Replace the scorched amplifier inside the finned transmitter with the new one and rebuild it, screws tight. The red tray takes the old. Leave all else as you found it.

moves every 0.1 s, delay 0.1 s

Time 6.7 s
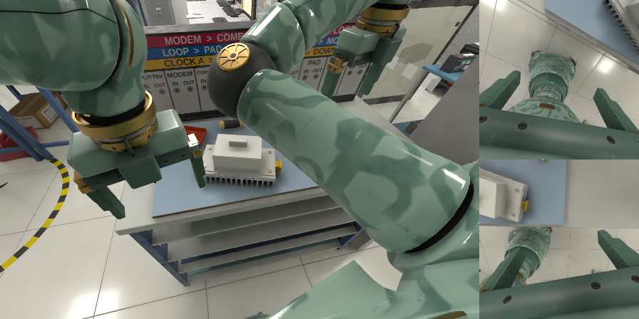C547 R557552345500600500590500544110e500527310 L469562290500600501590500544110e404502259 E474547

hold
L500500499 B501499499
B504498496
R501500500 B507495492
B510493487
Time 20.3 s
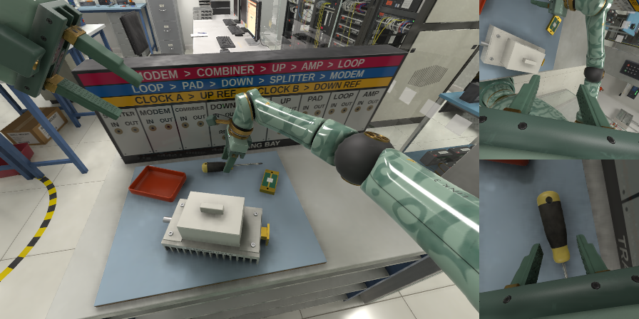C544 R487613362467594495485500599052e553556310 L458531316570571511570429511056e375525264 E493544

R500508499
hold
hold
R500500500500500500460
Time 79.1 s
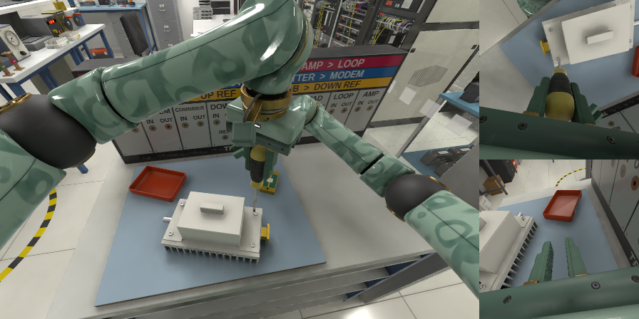C544 R495590351414547482479499598019e581573300 L508566312500600499425500566029e440533298 E493544

L500499499500556499500e500500500
L500499499500556499500e499501500
L499499499500552499500
L499499499500532500500
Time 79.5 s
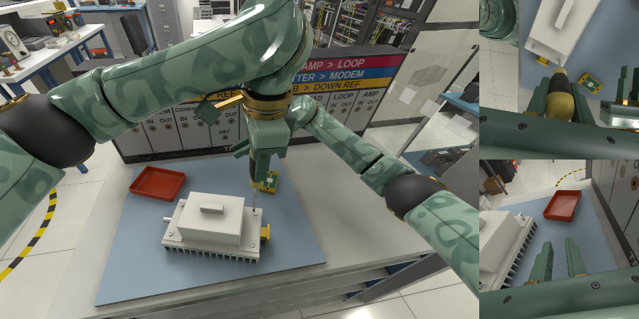C544 R495589351414547482479499598019e581573300 L508566312500600500499500600029e440533298 E493544

L500499499500512500500
hold
hold
L503501499
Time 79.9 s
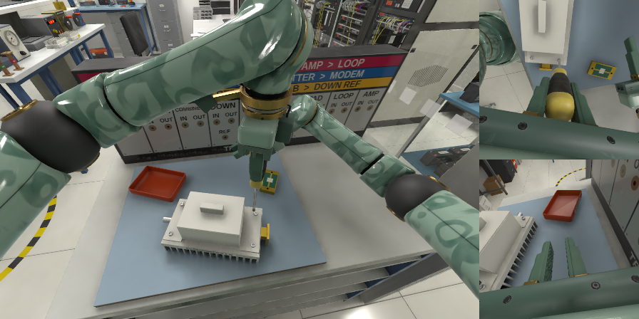C544 R495589351414547482479499598019e581573300 L508565312500600500528500596029e441535298 E493544

L505503499
L504504499
L501504499
L499504499500498500500
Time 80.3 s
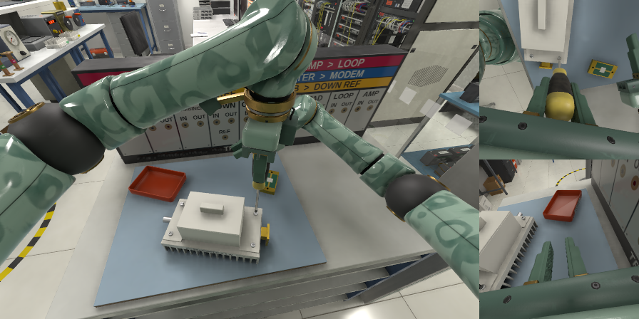C544 R495589351414547482479499598019e580573300 L509567312500600500528500596029e442536298 E493544

L499503499500495500500
L500502500500491501500
L500502500500484501500
L500502500500468501500
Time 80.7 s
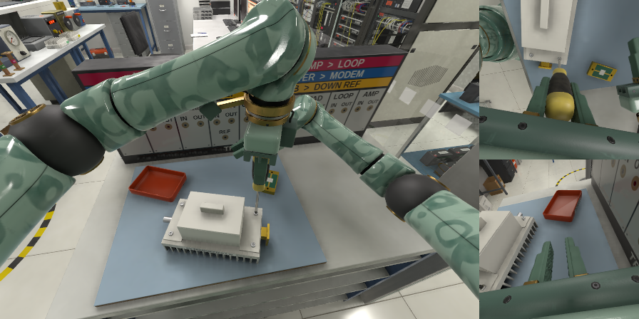C544 R495589351414547482479499598019e581573300 L509568312500600500521500598029e442536298 E493544

L499502500500453501500
L499502500500446501500
L500502499500444501500
L500502499499444501500
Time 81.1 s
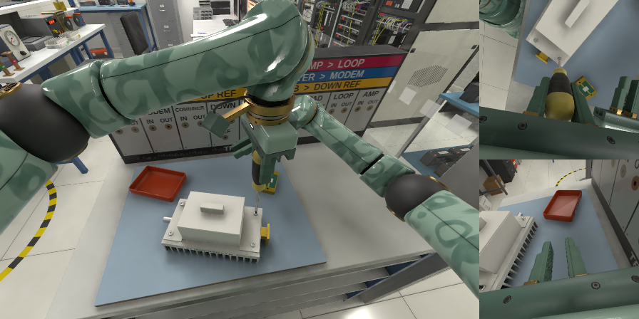C544 R495589351414547482479499598019e581573300 L509568312501600500461500592029e440529297 E493544

L499502499499443501500
L499502499499444501500
L499502499499445501500
L500502499499445501500
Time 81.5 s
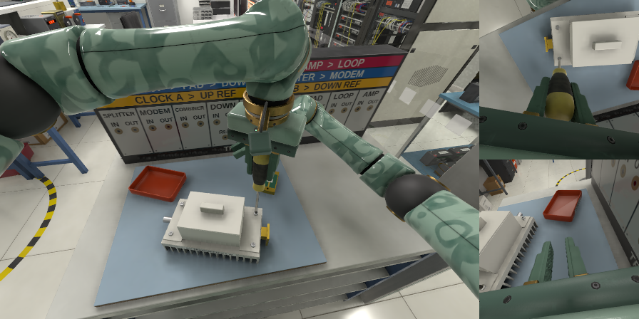C544 R495589351414547482479499598019e581573300 L509568312501600501405500532029e438518295 E493544

L500502498499444501500
L500502498499444501500
L500502498499444501500
L500502498499443501500
